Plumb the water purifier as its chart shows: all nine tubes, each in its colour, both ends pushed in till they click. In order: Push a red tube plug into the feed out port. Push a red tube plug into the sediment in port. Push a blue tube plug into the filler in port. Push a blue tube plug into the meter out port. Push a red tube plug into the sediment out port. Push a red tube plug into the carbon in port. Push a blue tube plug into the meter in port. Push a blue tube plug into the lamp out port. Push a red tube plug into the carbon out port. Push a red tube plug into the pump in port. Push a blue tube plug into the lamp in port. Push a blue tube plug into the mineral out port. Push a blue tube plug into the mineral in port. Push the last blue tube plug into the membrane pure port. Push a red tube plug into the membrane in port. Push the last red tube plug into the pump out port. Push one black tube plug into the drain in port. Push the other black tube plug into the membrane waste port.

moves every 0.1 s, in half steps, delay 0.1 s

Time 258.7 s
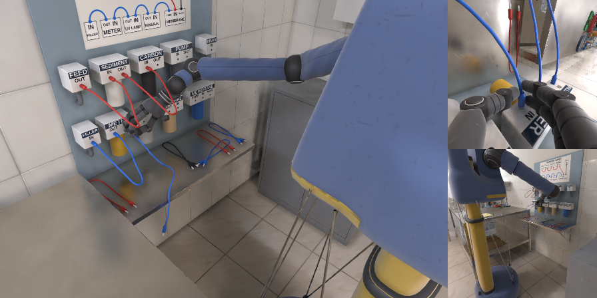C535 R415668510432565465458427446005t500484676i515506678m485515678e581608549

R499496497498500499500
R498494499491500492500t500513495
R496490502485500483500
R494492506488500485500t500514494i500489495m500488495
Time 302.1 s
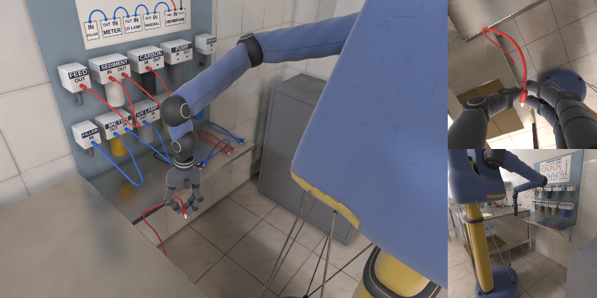C535 R476690431496600495596505528007t500486676i515514678m485517678e531582526

R563426586499578494500
R559428588496576495500
R555430590496574495500
R546432593495570497500e584434583
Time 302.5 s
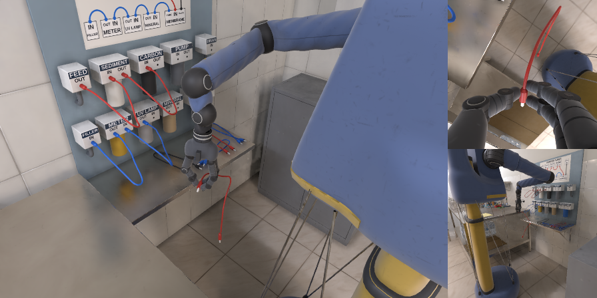C535 R490673451495600495594503466007t500486676i515514678m485517678e550573548

R538436591491566499500e588416581
R532436592490562500500
R533434597488562499500
R533432602487566501500
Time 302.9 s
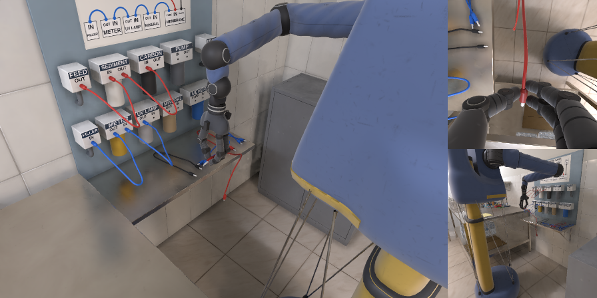C535 R498662468493599493572500430007t500486676i515514678m485517678e565561560

R525430602489566502500
R513428595488564504500
R491424588487560505500
R474422581487558505500e581466526
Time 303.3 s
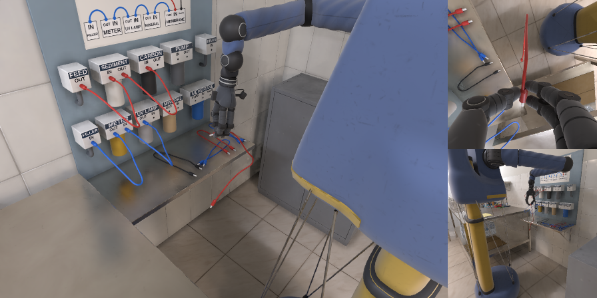C535 R503647490486598488532494405007t500486676i515514678m485517678e591555573

R455418578487556505500e560464519
R442416572487554508500e544468513
R440414571486554510500e535470509
R437416571486554510500
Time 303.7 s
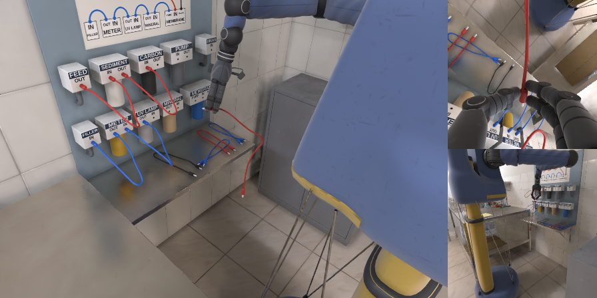C535 R494631507476596486492484402007t500486676i515514678m485517678e603547577

R436422570489552509500
R425432568489548509500e497476501
R416446564490542508500e484454499
R407460563493536507500e470456494
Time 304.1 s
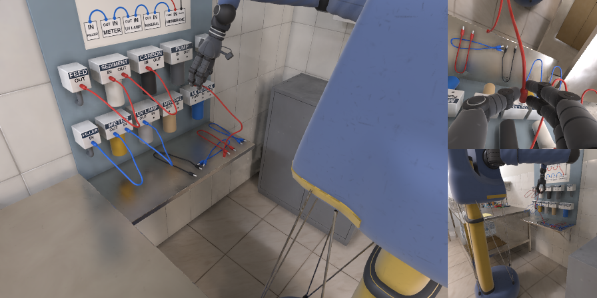C535 R480615522465593489458474413007t500486676i515514678m485517678e605541577

R402472559496530507500
R405484552497524505500
R417490545497518505500
R437496532498514503500
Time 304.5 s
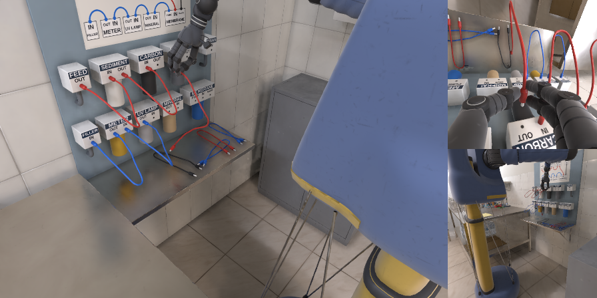C535 R457609537460591492439467428007t500486676i515514678m485517678e593535574

R461498519501508503500
R477498509502504501500
R492498502502502501500
hold
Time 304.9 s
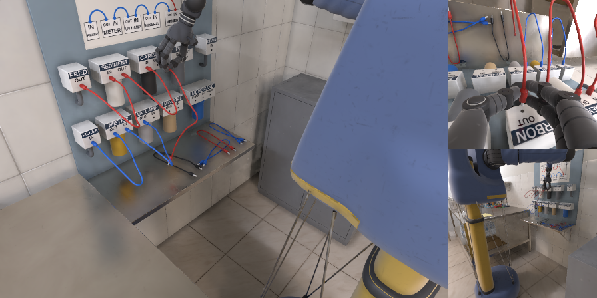C535 R450609542459591494436466432007t500486676i515514678m485517678e589536573

R501500496502500501500
hold
hold
hold
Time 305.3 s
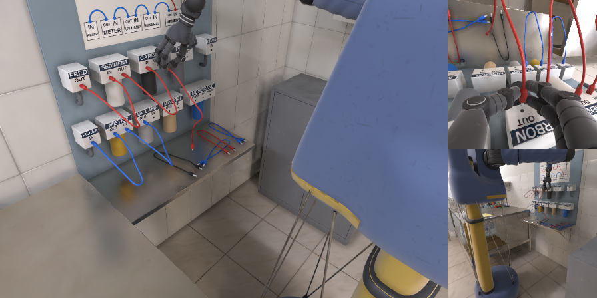C535 R449609542458591494436466431007t500486676i515514678m485517678e589536573

R501496496
hold
hold
hold
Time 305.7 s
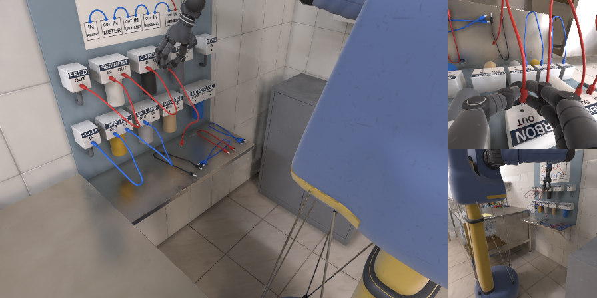C535 R449609542458591494436466431007t500486676i515514678m485517678e589536573

hold
hold
hold
hold
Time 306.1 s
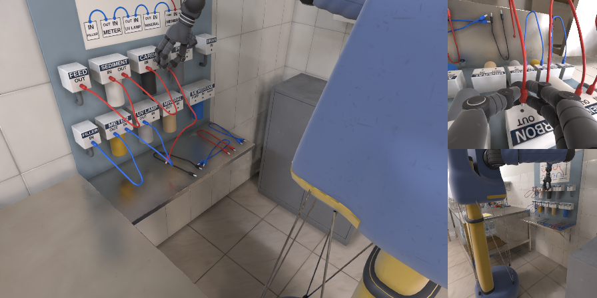C535 R449609542458591494436466431007t500486676i515514678m485517678e589536573

hold
hold
hold
hold
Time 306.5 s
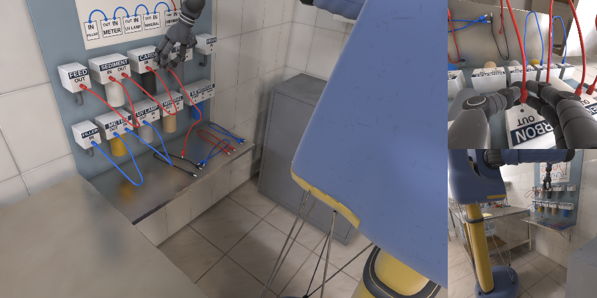C535 R449609542458591494436466431007t500486676i515514678m485517678e589536573

hold
hold
hold
hold
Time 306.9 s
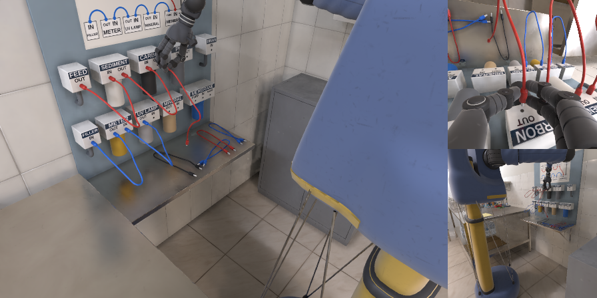C535 R449609542458591494436466431007t500486676i515514678m485517678e589536573

hold
R496498499
R491498503500498500500
R488498507
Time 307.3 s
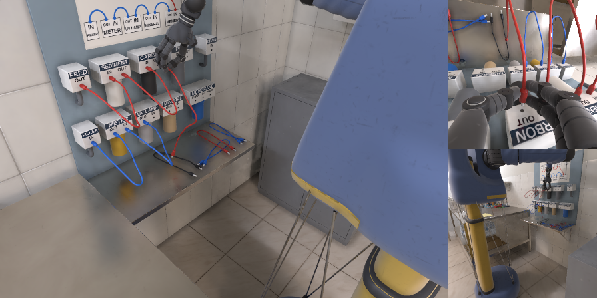C535 R449609542458591494436466431007t500486676i515514678m485517678e589536573

R488498507500498500500e494494498
R492498504e493496500
R494496501500498500500
R494500501
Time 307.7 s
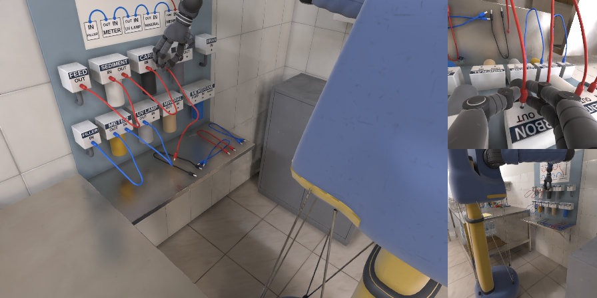C535 R447609544458591493437466430007t500486676i515514678m485517678e587535573

R493500503
R492496504
R492494504
R494496501
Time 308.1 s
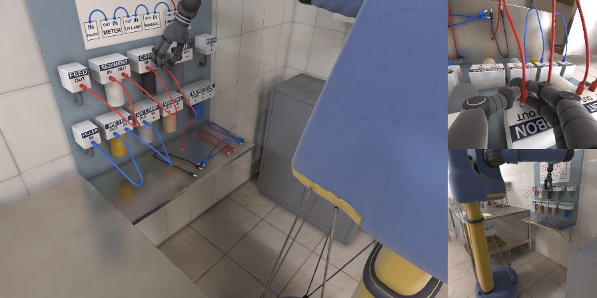C535 R446609545458591493437466430007t500486676i515514678m485517678e587535572

hold
hold
R498496499
hold
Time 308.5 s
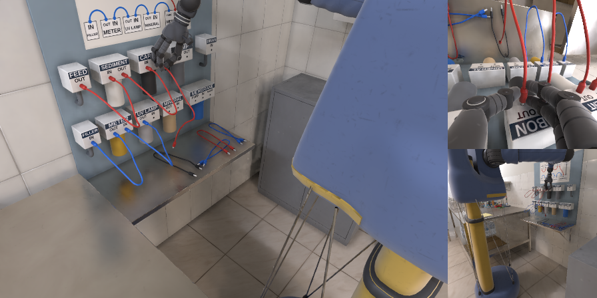C535 R445609545458591493437466430007t500486676i515514678m485517678e586535572

hold
hold
R496498499
R494498501
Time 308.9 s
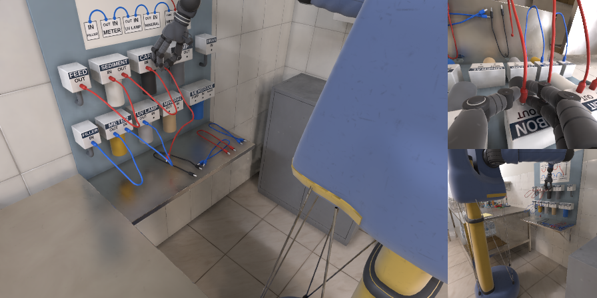C535 R445609545458591493437466430007t500486676i515514678m485517678e586535572

Rt500509496i500492497m500492497
Rt500498499i500501499m500499499
Rt500491500i500508500m500504500
Rt500491501i500509500m500505500
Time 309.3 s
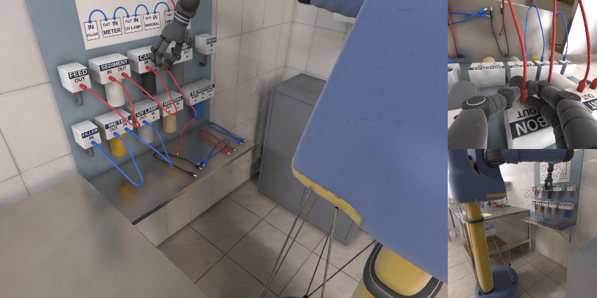C535 R444609546458591493437466430008t500485676i515514678m485517678e586535572

Rt500492501m500505500
Rt500497500i500503500m500502500
hold
R502496494
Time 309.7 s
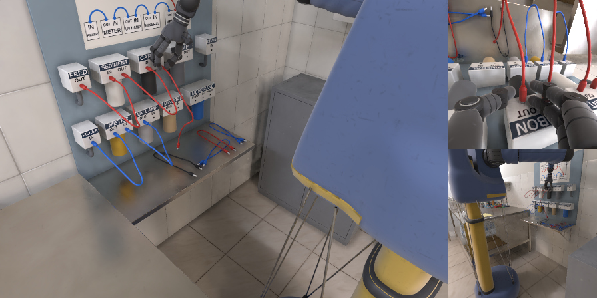C535 R444609546458591493437466430024t500476677i515523678m485522678e586535572

R507500486503500502500
R512504479507500507500
R510504482
hold
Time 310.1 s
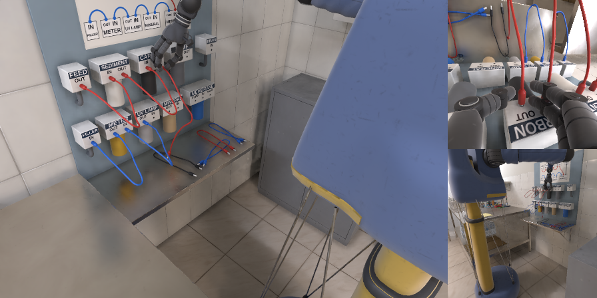C535 R445610544456590495438466429024t500476676i515522678m485522678e588536573

hold
R499498494t500503500i500496500m500496500
Rt500504500i500495500
Rm500496500
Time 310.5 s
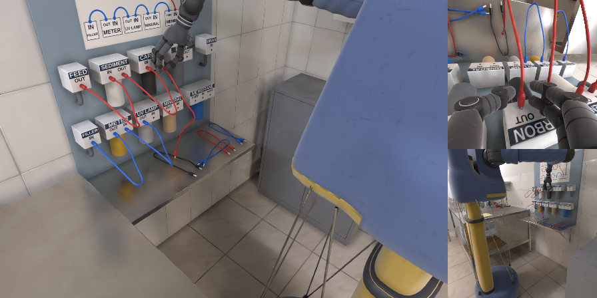C535 R446610543455589496438466429021t500477676i515521678m485521678e588537573

Rt500504500i500495500m500496500
Rt500504500i500495500m500496500
Rt500504500i500495500m500496500
Rt500504500i500495500m500496500
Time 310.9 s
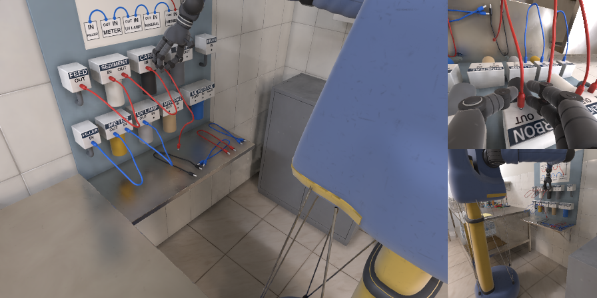C535 R446610543455589496438466429011t500482676i515515678m485516678e589537573

Rt500499500i500495500m500501500
Ri500495500m500501500
Ri500495500
Ri500494500
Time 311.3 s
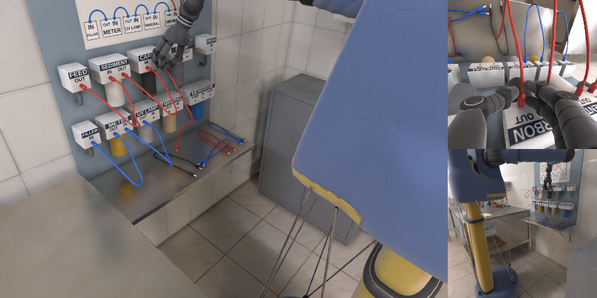C535 R446610543455589496438466429009t500482676i515510678m485516678e589537573

R499498497i500494500
Ri500498499m500499500
Rt500507498i500495497m500494498
Rt500513495i500491495m500490496
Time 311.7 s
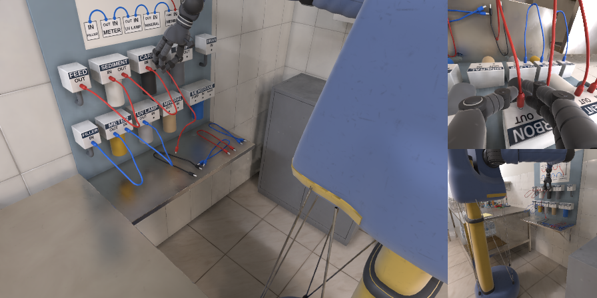C535 R446610543455589496438466429008t500481677i515507679m485516678e588537573

Rt500516493i500487494m500488495
Rt500510496i500492496m500493497
Ri500492497
hold
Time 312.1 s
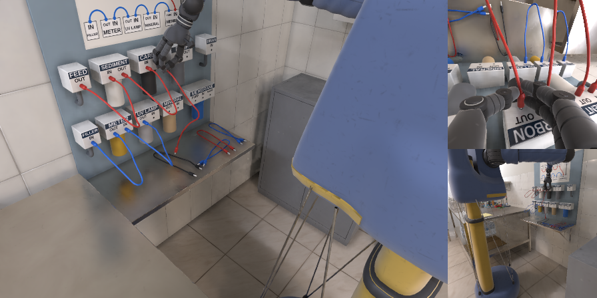C535 R446610543455589496438466429004t500483676i515506678m485514677e588537573

hold
hold
hold
R498498496t500510496m500492497
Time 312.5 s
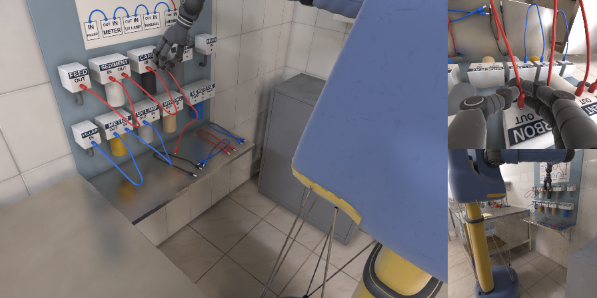C535 R446610543455589496438466429004t500483676i515506678m485514677e588537573

Ri500491496
R498498496t500511496
Rt500513495i500489496m500490497
Rt500514494i500489495m500489496
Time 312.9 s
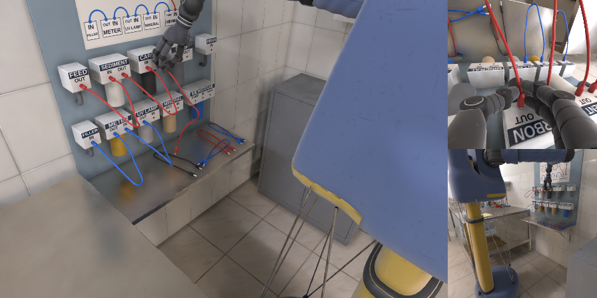C535 R446610543455589496438466429004t500483676i515506678m485514677e588537573

hold
Ri500489495
hold
hold
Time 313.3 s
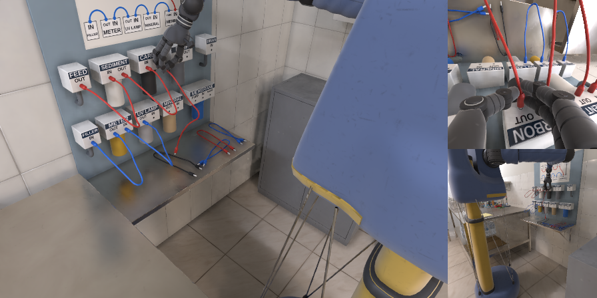C535 R446610543455589496438466429004t500483676i515505678m485513677e588537573

hold
R497492498491502489500
R493488500483502482500
R489490502486502485500
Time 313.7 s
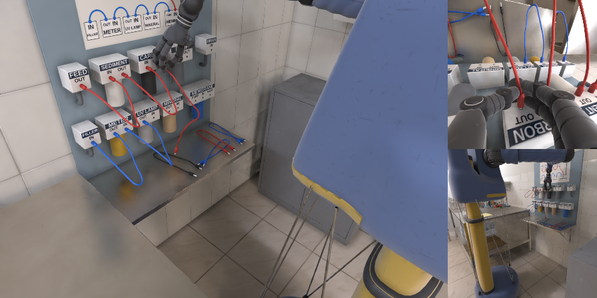C535 R446609543459591492436466431004t500483676i515505678m485513677e584535572

R488494507
R488494511
R485496512e492468494
hold
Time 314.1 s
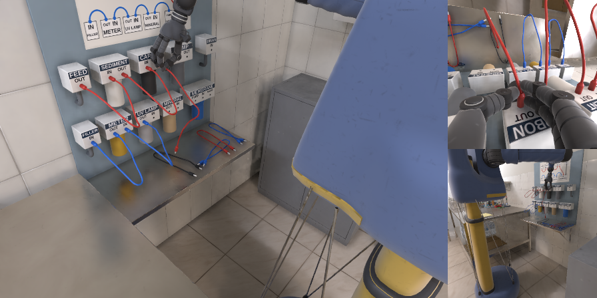C535 R445609544464592488434465433003t500483676i515505678m485513677e582535571

hold
hold
hold
hold
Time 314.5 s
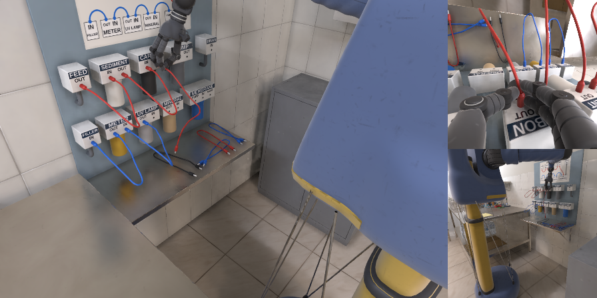C535 R444609545464592488434466433003t500483676i515505678m485513677e581530570

R497498498
R502498494m500490496
R502498494t500509496i500497497m500495497
Rt500499499i500509499m500504499
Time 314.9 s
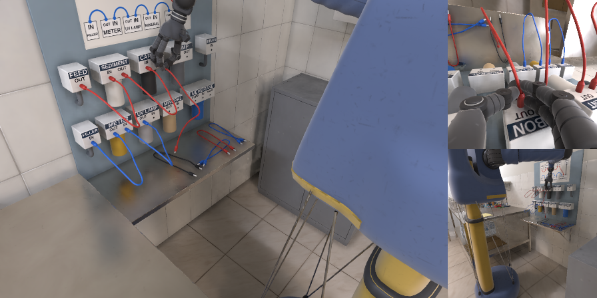C535 R444609545463592488434465433003t500483676i515505678m485513677e582530571

Rt500492501i500517501m500510501
Rt500491501i500517501m500510501
Rt500491501
Rt500497500i500505500
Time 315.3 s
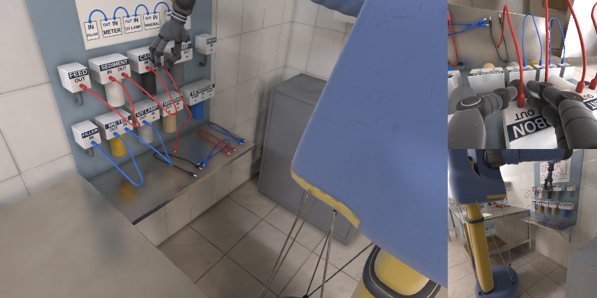C535 R444609545463592488434465433020t500477676i515519678m485521678e582530571

hold
Rt500501500
hold
hold
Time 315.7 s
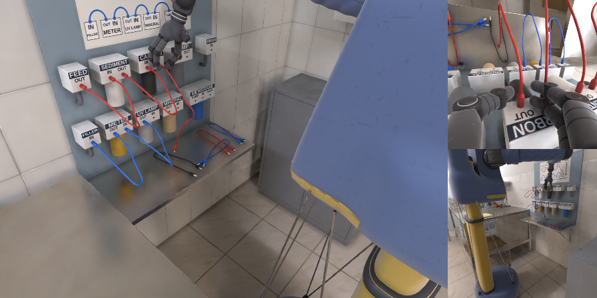C535 R444609545463592488434465433028t500474676i515524678m485524678e582530571

hold
hold
hold
hold
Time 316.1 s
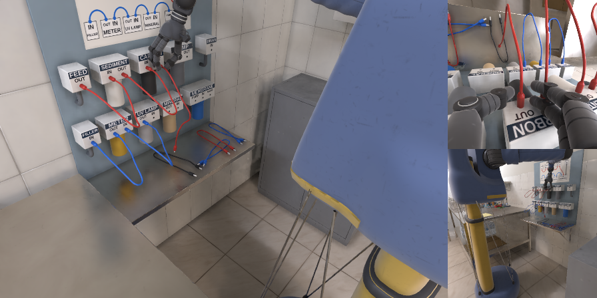C535 R444609544463592488434465433027t500474676i515524678m485524678e582530571

hold
hold
hold
R509488494t500499500i500501500
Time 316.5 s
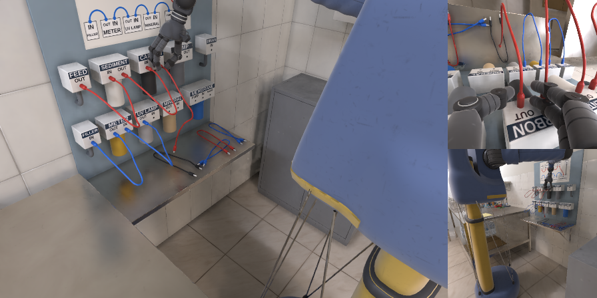C535 R444609544463592488434465433027t500474676i515524678m485524678e582530571

R519478493497502501500t500497500i500502500m500502500
R537472496489508502500
R556478499478514507500t500496500i500504500m500504500
R576494505463522511500
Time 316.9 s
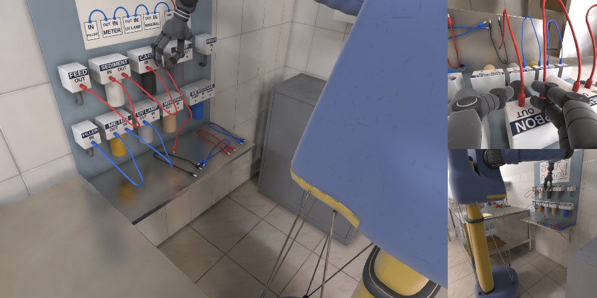C535 R448605544462592487433463436031t500472676i515526678m485526678e587530572

R584512511451530515500t500497500i500504500m500504500
R580534513443536517500e657594524
R571552509440536517500t500498500i500502500m500502500e657572514
R551566503444534515500e633564503
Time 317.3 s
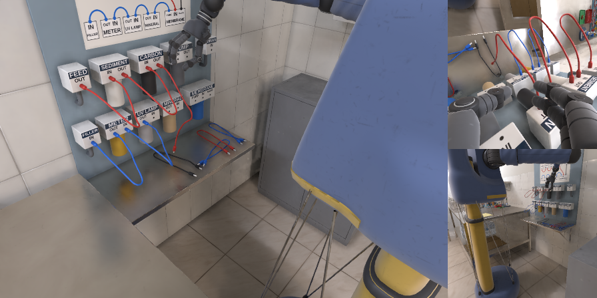C535 R464607546449581469427441466038t500469676i515530678m485530678e615545579

R534578496449530514500e604584493
R517590492453528512500
R507602490456526511500
R502612489456526511500
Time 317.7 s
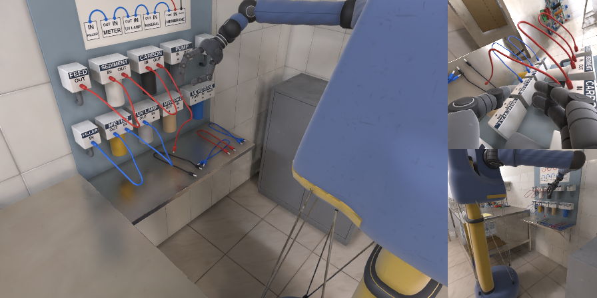C535 R471622546435562457429430506041t500468676i515531678m485531678e637561578

R501612488458526513500e542616466
R499612487459526511500e536612461
R497610486459528511500e530612455
R497612486457528510500e526618447
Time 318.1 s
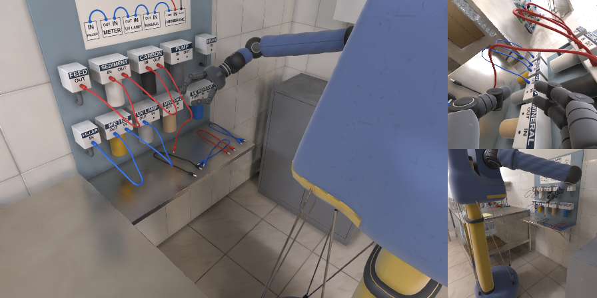C535 R471645544423544454438432540041t500468676i515531678m485531678e645583572

R500616483457528510500e520620441
R498618484459528511500e516622434
R497618486458528513500e510622427
R494622484456530511500e501628416
